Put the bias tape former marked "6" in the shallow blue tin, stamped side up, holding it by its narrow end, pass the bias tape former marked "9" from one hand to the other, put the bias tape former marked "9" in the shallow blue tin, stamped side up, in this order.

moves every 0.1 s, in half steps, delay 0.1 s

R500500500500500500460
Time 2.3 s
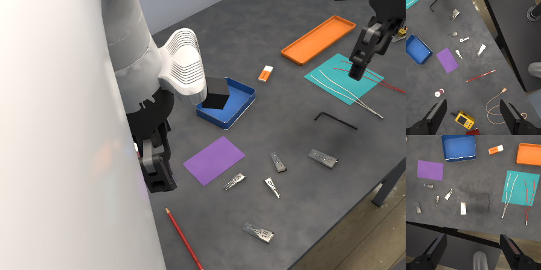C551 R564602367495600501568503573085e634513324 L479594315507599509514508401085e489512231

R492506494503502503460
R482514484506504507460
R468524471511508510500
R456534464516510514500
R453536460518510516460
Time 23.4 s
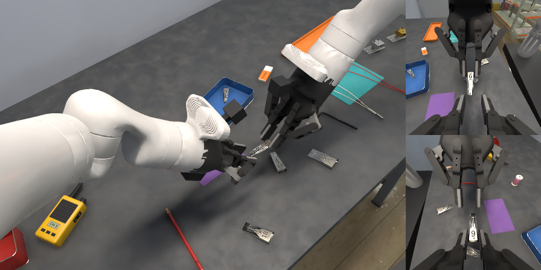C551 R522632352447579469450500586019e640555395 L507630340560570538553500415028e459524250

R468506562500524500500e488492495 L456476472
R461508572500530500500e481488490 L466476480
R454510580500534500500e473480484 L478482487
R455510582502534500500e468478481 L490488494
R455512582502534500500 L495494497
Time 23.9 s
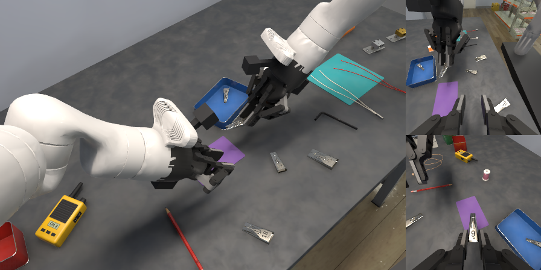C551 R511634371442579484474501597019e635552393 L497624334560570538553500415028e460521242

R455516582502534500500
R456518579502534500500 L498498500
R464520569502530500500
R469522555502526501500
R479522538502520501500
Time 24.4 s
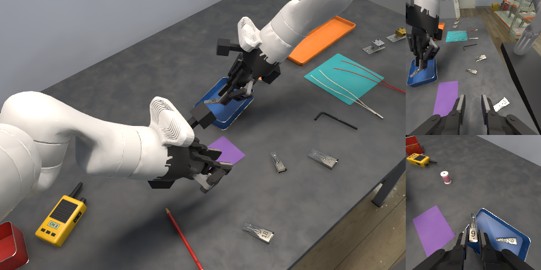C551 R500639391440580501503501600019e623549389 L497624333560570538553500415028e460521241

R487520522502514500500
R495514512502508500500
R499510504500504500500
hold
hold
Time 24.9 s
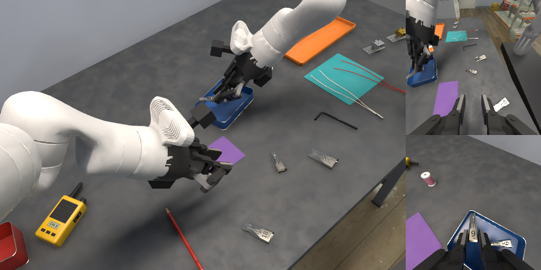C551 R497644396440580507513500599019e617547386 L497624333560570538553500415028e460521241

hold
R500512500
R500524500
R500536498
R500538500
R500536500
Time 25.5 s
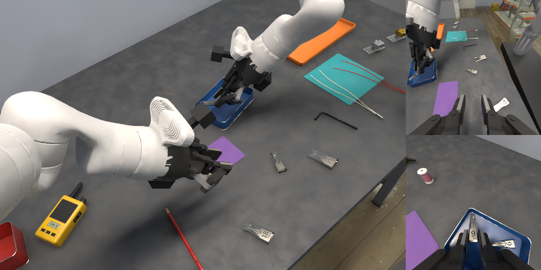C551 R497648396441580507513500599019e615548386 L497624333560570538553500415028e460521241

R500528500
R500518500
R502514500
R500508500
R500506498
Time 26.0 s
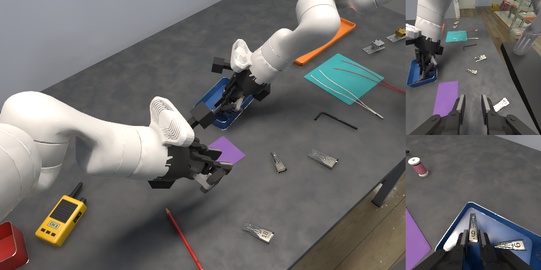C551 R498656396440580507513500599019e612550387 L497624333560570538553500415028e460521241

hold
hold
R500502500500502500500
hold
hold
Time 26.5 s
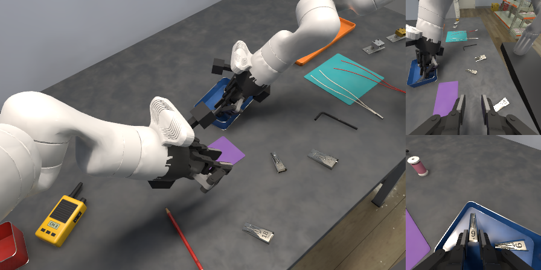C551 R497656396440580508513500599019e611550386 L497624333560570538553500415028e460521241

R500500500500500500510
Re506506507
hold
hold
hold
